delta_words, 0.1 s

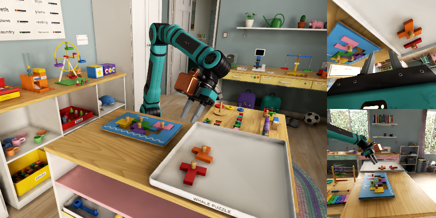R 100 304 692, -45 81 -37, 63 0 -77, 40. Base. Camera 400, 1 37 93, 100 -2 0

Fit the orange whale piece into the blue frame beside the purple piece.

R right 35 down 3 near 33 ccw 13 B500500500
